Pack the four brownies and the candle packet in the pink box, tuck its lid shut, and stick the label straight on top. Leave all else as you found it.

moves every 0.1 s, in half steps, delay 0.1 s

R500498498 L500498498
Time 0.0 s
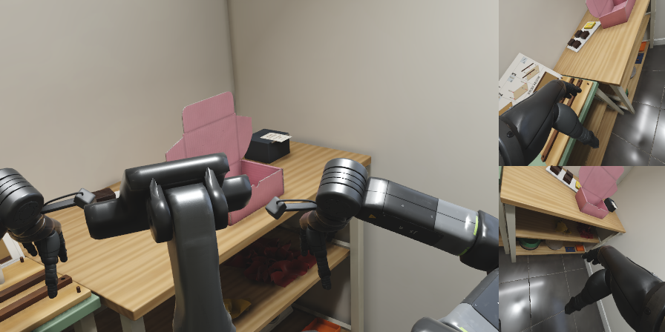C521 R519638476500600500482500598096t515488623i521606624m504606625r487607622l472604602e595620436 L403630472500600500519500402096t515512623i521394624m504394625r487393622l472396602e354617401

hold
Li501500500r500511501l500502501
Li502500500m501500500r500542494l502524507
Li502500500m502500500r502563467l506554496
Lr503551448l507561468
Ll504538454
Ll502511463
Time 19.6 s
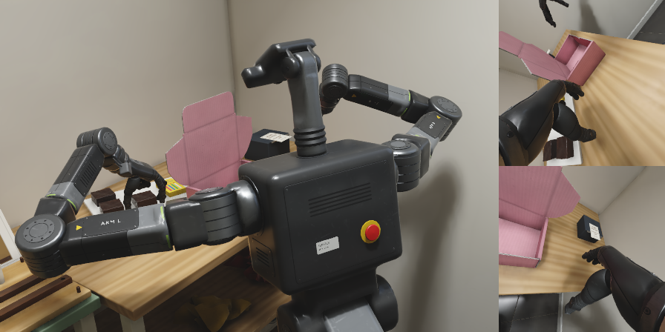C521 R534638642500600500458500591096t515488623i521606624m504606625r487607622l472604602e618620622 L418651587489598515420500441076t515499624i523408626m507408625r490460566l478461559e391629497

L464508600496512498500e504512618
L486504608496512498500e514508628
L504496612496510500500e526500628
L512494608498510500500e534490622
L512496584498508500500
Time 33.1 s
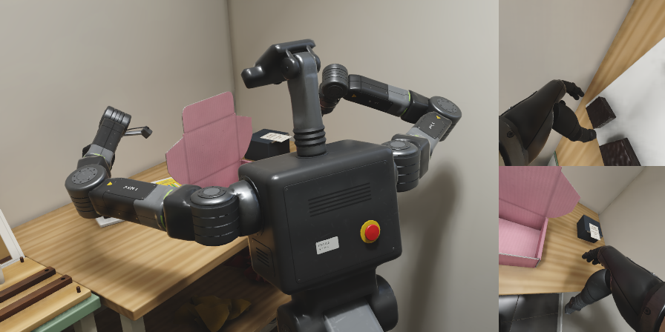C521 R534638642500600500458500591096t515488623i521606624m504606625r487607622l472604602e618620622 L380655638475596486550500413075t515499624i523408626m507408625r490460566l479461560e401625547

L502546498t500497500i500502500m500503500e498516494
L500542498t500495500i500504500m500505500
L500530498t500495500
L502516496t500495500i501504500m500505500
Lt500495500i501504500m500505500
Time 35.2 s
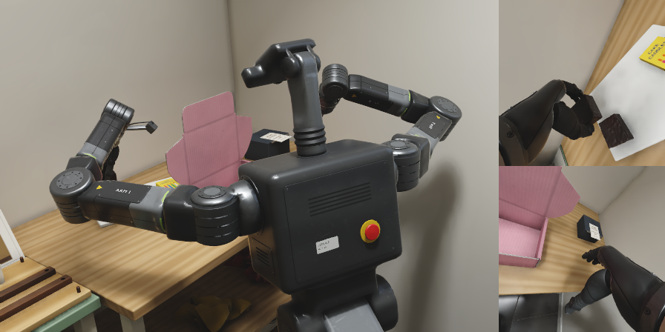C521 R534638642500600500458500591096t515488623i521606624m504606625r487607622l472604602e618620622 L389643623472596490538501408054t515488625i523419626m506419625r490459561l479460555e394620530

L554456406498524498500
L556456406498524498500
L558458408498524500500e492484432
L564458410498524498500t499496500i500502500m500503500r500499499
L570460416500524498500
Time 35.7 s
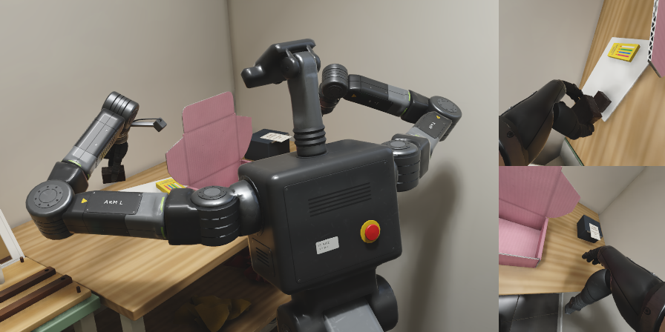C521 R534638642500600500458500591096t515488623i521606624m504606625r487607622l472604602e618620621 L403632598470595495517500402053t515488625i523419626m506419625r490459561l479460555e391618511

L580466422500526498500
L588470432498526498500
L598476452498526498500t500495499i500502499m500503499
L606486472498526498500
L610498498498526500500e504476556
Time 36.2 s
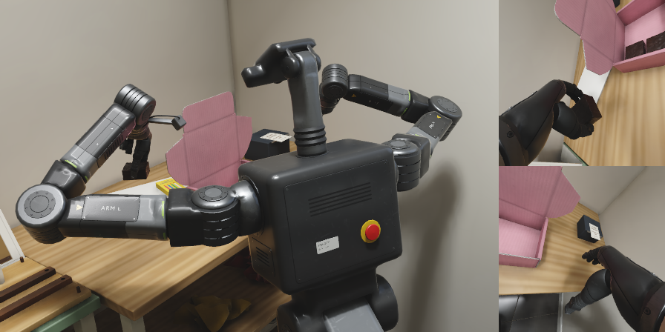C521 R534638642500600500458500591096t515488623i521606624m504606625r487607622l472604602e618620621 L423625582470595502496501400052t515487625i523420625m506420626r490458560l479460555e391616505

L608508524498526500500
L600516548498526498500
L590520564500526498500
L580526574500526498500
L574528578500526498500
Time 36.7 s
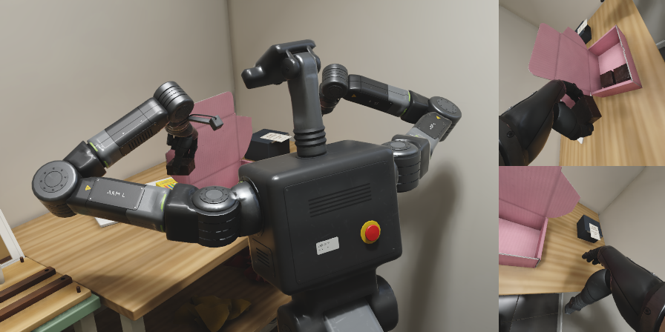C521 R534638642500600500458500591096t515488623i521606624m504606625r487607622l472604602e618621622 L449628590471595507473499404051t515487624i523420625m506421625r490458560l479460555e394611526

L566530582502524500500
L562532586502524500500e536512576
L560532586502524498500
L558530586502524498500
L556532588502522500500
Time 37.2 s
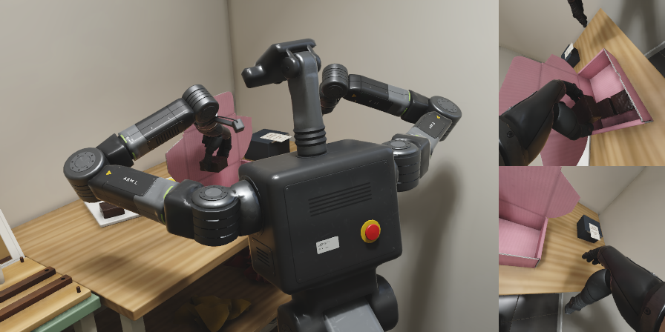C521 R534638642500600500458500591096t515488623i521606624m504606625r487607622l472604602e618620622 L468636613474596513452499412051t515487624i523420625m506421625r490458560l479460555e403614549

L552530584502520500500
L542524566502518500500
L528516546502514500500
L514506522
hold
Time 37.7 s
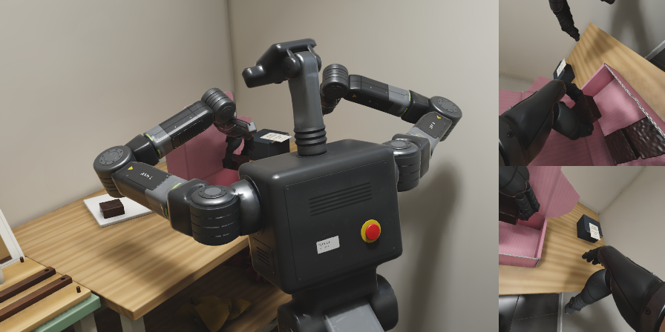C521 R535638642500600500458500591096t515488623i521606624m504606625r487607622l472604602e618620622 L481644633476596517437499422051t515486624i523420625m506421625r490458560l479460555e415620564

hold
hold
Lt501496500i500502500m500503500
hold
hold
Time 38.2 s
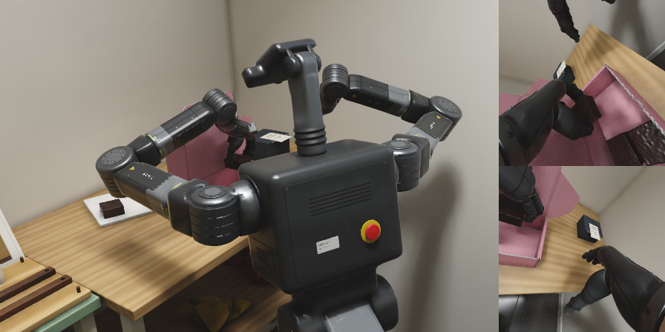C521 R535638642500600500458500591096t515488623i521606624m504606625r487607622l472604602e618620622 L481644634477596518437499422051t515486624i524420625m506421625r490458560l479460555e415620564

hold
hold
L498496496
L496496496
hold
hold
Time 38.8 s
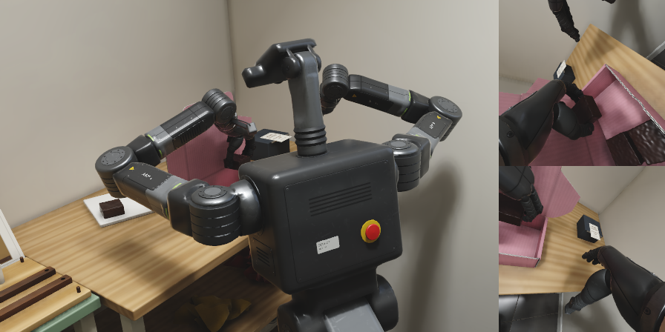C521 R535638642500600500458500591096t515488623i521606624m504606625r487607622l472604602e618620622 L481644633477596518437499422050t516487624i524421625m506421626r490458560l479460555e415620564

hold
L496514502
L490534508
L484556510502500498500
L484568510t499496500e488538488
L488572504
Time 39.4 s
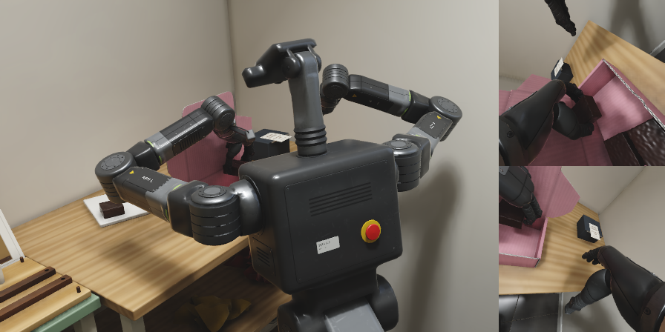C521 R535638642500600500458500591096t515488623i521606624m504606625r487607622l472604602e618620622 L478653636477596519437500422050t516486624i524421625m506421626r490458560l479460555e413626562

L496568500
L500554498
L500536498m500502500
L498516498t500499500i500501500m500501500
Lt500501500i500499500m500499500
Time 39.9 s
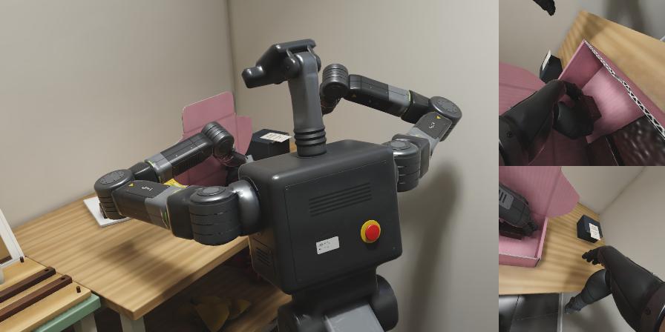C521 R535638642500600500458500591096t515488623i521606624m504606625r487607622l472604602e618620622 L478667636478596519437500422050t515487624i524421625m506421626r490458560l479460555e412633561

L498498498t500502500i500498500m500499500
Lt500502500i500498500m500498500
Lt500503500i500497500m500497500
Lt500505500i500494500m500493500r500500501l500500501
Lt500505500r500501503l500501502
Lr500502503l500502503
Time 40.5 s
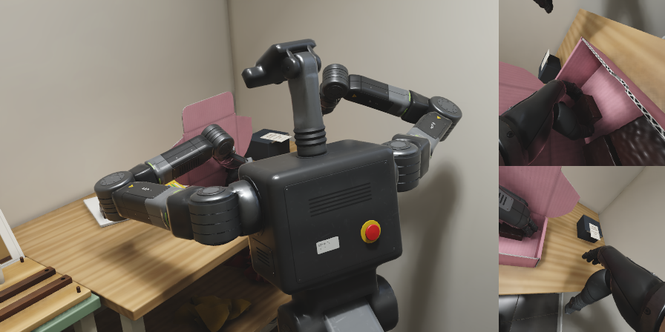C521 R535638642500600500458500591096t515488623i521606624m504606625r487607622l472604602e618620622 L477668636478596519437500422059t515490624i524417625m506417626r490458560l478459555e412633561

Lr500501503
Ll500500502
Lr500500502l501500502
hold
hold
L500476496
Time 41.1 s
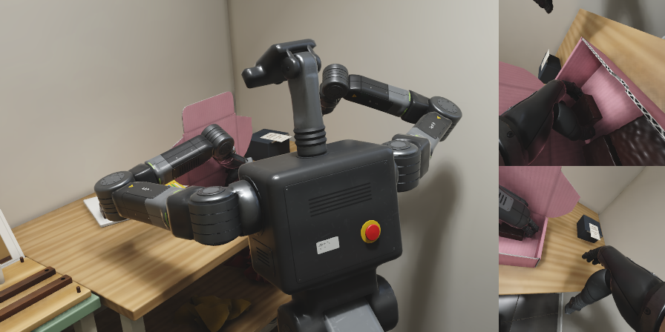C521 R535638642500600500458500591096t515488623i521606624m504606625r487607622l472604602e618620622 L477668636478596519437500422066t515494624i524413625m506413626r491460565l479461559e412633561

L500448496r499500501
L506418492
L510404482t500502500i500497501m500498500e504444506
L498414452498504498500t500505500i500494501m500495500
L480440424498508498500
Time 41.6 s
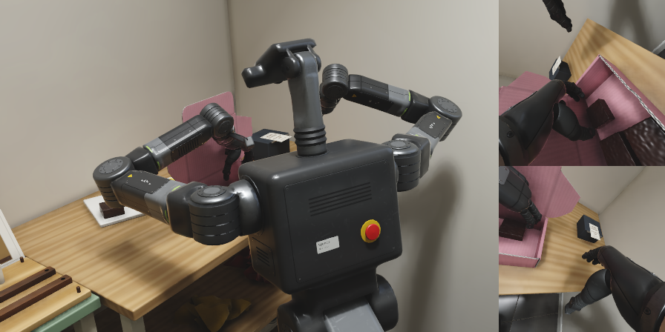C521 R535638642500600500458500591096t515488623i521606624m504606625r487607622l472604602e618620622 L479650634478596519437501423068t515495624i524411625m506412626r490460566l479461560e413625562

L460468406498508498500t500503500i500498500
L452486398496510498500
L450494396494510498500
L450494396496510498500
L446494398496510496500
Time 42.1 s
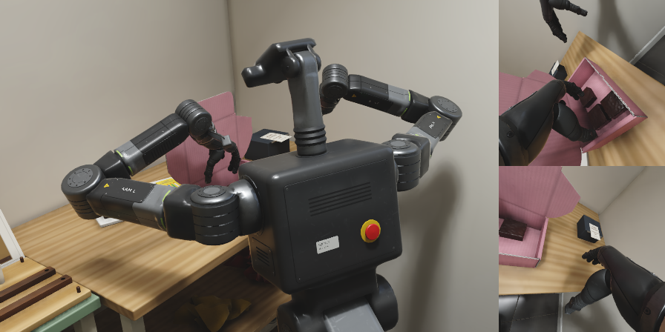C521 R534638642500600500458500591096t515488623i521606624m504606625r487607622l472604602e618620621 L468644609481596518430500428076t515499624i524408626m506408626r490460566l479461560e400623544

L440494402494510496500
L428496410494512498500
L418498422494512498500e478502368
L404500440494512496500
L396500460494512496500
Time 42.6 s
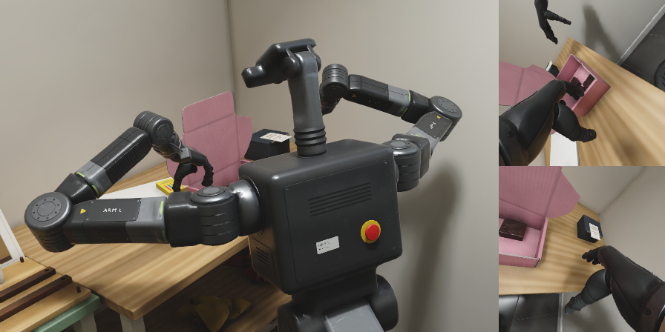C521 R534638642500600500458500591096t515488623i521606624m504606625r487607622l472604602e618620621 L450643585485597517423499436076t515499624i524408626m506408626r490460566l479461560e391624513

L388502482496512498500
L388504502496512498500
L390506518496510498500
L392508530496510498500
L398510540496512498500
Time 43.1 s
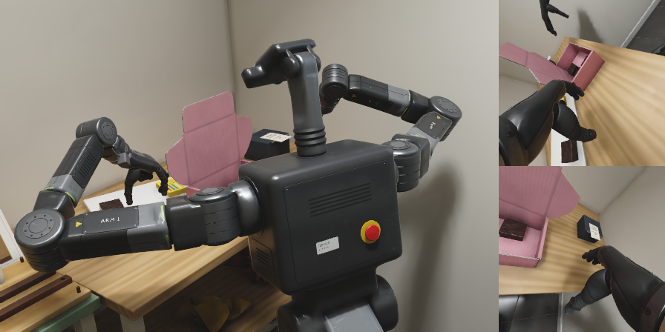C521 R534638642500600500458500591096t515488623i521606624m504606625r487607622l472604602e618620622 L420645585490598515417500445076t515499624i524408626m506408626r490460566l479461560e391626497

L402514552496512500500e498506562
L414516568496510500500e500500586
L428518580496510500500
L442522590496510500500
L452522590498510502500
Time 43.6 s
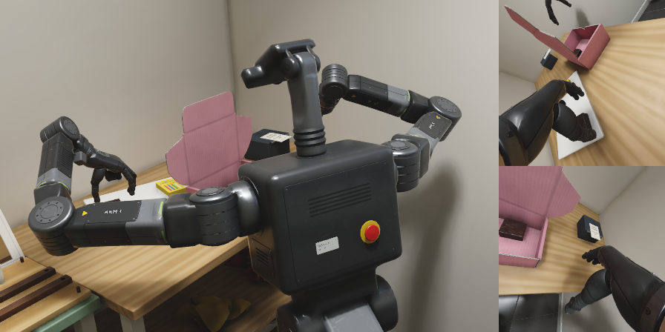C521 R534638642500600500458500591096t515488623i521606624m504606625r487607622l472604602e618620622 L397649602495599512411501454076t515499624i524408626m506408626r490460566l479461560e391628515

L466516574498508502500
L478510552
L490502528
L498500508
L502498500500500502500
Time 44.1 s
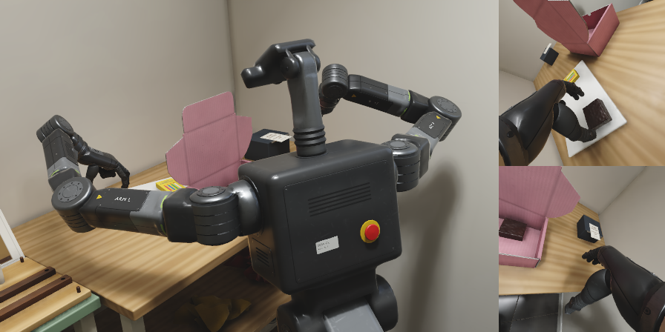C521 R534638642500600500458500591096t515488623i521606624m504606625r487607622l472604602e618620622 L390653617495599511409500458076t515499624i524408626m506408626r490460566l479461560e397627537

hold
hold
hold
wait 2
L504496498
hold
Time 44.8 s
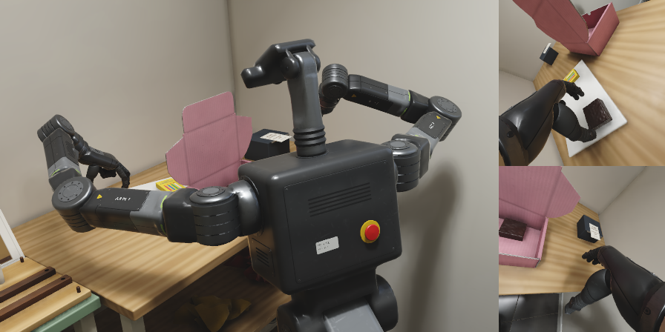C521 R534638642500600500458500591096t515488623i521606624m504606625r487607622l472604602e618620622 L390653617495599511409500458076t515499624i524408626m506408626r490460566l479461560e397627537

hold
hold
L502512500
L502526500502502500500
L502542498
L500548498t500497500i500501500m500502500
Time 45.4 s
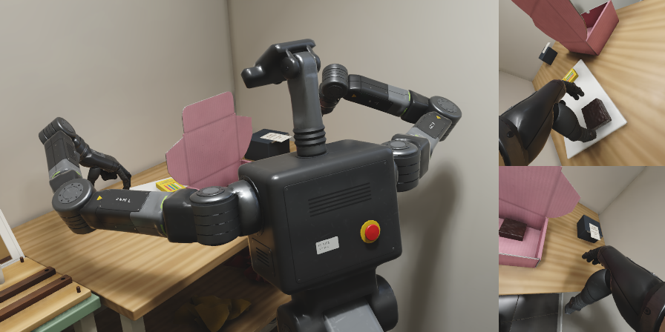C521 R534638642500600500458500591096t515488623i521606624m504606625r487607622l472604602e618620622 L390656617495599511409500458076t515499624i524408626m506408626r490460566l479461560e397628537

L500544498t500495500i500503500m500504500e500514494
L502532498t500495500i500503500m500505500
L502514498t500495500i500503500m500505500
Lt500495500i500504500m500505500
Lm500505500
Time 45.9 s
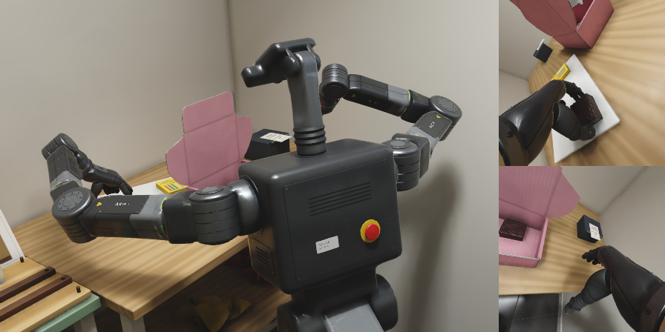C521 R534638642500600500458500591096t515488623i521606624m504606625r487607622l472604602e618620621 L390666617495599512409500459065t515493624i524411626m506414626r490460566l479461560e396632535

Lt500496500i500504500m500505500
Lt500496500i500504500m500506500
L502498498t500501500i500504500m500501500
Lt500501500i500504500m500500499
Li500504500
Li500504500
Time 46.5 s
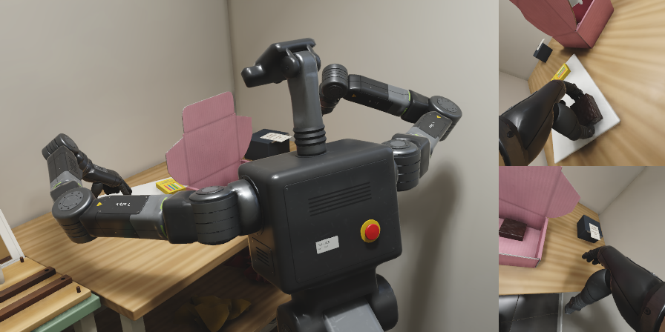C521 R534638642500600500458500591096t515488623i521606624m504606625r487607622l472604602e618620621 L390666617495599512409500459058t515491624i524418626m506418625r490460566l479461560e396632535

Lt500497500i500501500m500502500
Lt500494500m500503500r500499498l500499498
Li500501500r500500497l500500497
Li500502500
Li500503500m500503500r500500497l500500497
hold
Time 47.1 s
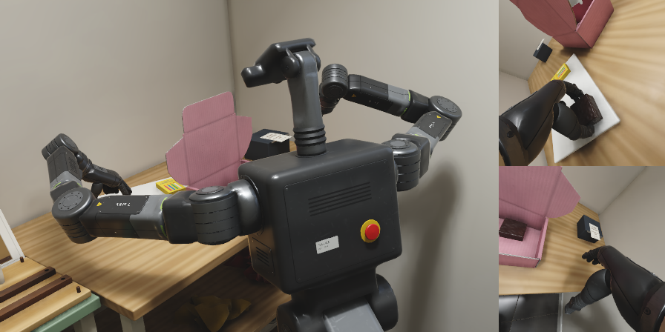C521 R534638642500600500458500591096t515488623i521606624m504606625r487607622l472604602e618620621 L390666617495599512409500459056t515490624i524419626m506419625r490460563l479461557e396632535

L502494498t500495500r500499498
L502482498
L502462498
L504438496
L510422486
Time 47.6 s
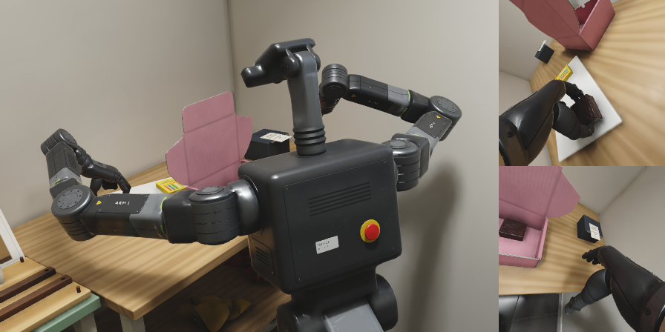C521 R534638642500600500458500591096t515488623i521606624m504606625r487607622l472604602e618620621 L390661617495599512409500459054t515489625i524420626m506420625r490459561l478461555e396631535

L528432458500496500500
L544458426500492500500t501495499i499503499m500503499r500499499l501499499
L554476408500490500500e472502392
L560484408500488500500
L572486416498488498500
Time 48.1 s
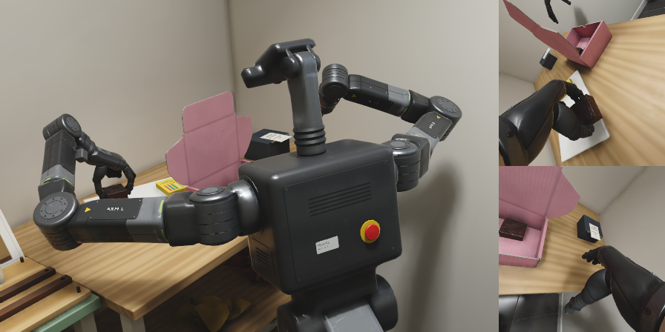C521 R534638642500600500458500591096t515488623i521606624m504606625r487607622l472604602e618620621 L400649601494599512411500454052t516488624i523421625m506421625r490459560l479460554e392628521

L582486426498490498500
L590486438500490498500
L598482446500488498500
L602482458500488498500
L604484472500490498500
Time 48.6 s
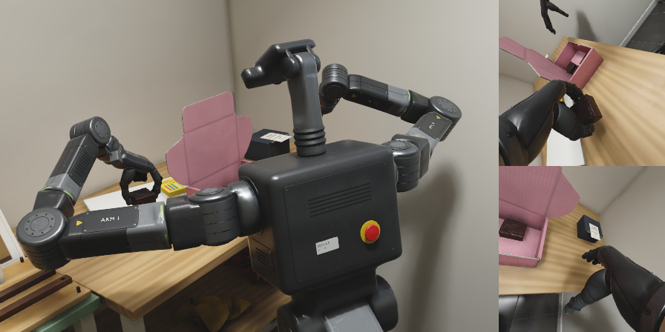C521 R534638642500600500458500591096t515488623i521606624m504606625r487607622l472604602e618620622 L423645584492599510417499444052t516488624i523421625m506421625r490458560l479460554e391627500

L606486492500490498500e498492522
L610486512500488498500t499496500i500502500e498490556
L604490532500488498500e500494584
L600494548500488498500e508492608
L592498560500488500500t500495500i500503500m500503500e514490616
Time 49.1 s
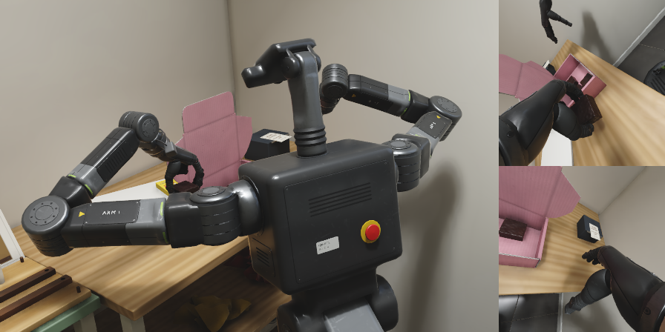C521 R534638642500600500458500591096t515488623i521606624m504606625r487607622l472604602e618620622 L450643586492599509423500436051t515488624i523421625m506421625r490458560l479460554e391625509

L586498566500490500500e524488616
L582500574500490500500e532488614
L576500576502490500500
L574502578502490500500
L572502580502488498500
